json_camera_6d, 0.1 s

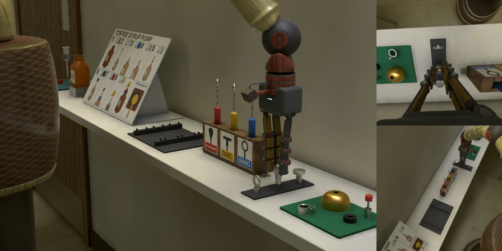R 200 85 1338, 2 97 25, -51 -21 83, 21. Camera 482, -1 -97 -25
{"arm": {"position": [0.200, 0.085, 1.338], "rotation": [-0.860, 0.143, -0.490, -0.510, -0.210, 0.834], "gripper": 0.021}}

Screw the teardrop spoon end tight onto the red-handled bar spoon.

{"arm": {"position": [0.198, 0.062, 1.333], "rotation": [-0.864, 0.140, -0.483, -0.503, -0.212, 0.838], "gripper": 0.000}}
